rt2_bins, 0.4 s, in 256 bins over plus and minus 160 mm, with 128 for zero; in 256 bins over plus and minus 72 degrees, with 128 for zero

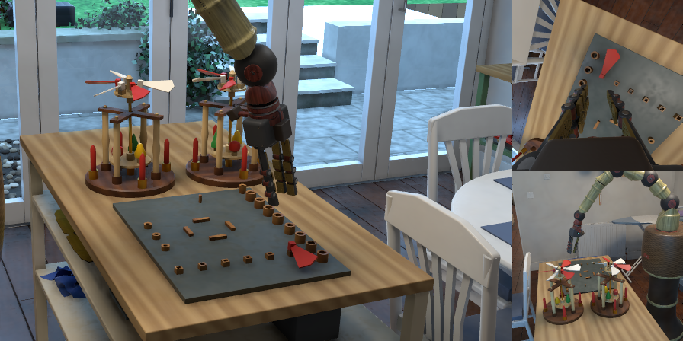R 682 -303 956, 27 -1 -96, -92 -31 -25, 37. Base. Camera -308 -1543 1561, 56 75 -33, 81 -58 5

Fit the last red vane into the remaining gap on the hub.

0 133 95 75 138 125 102 184 128 128 128
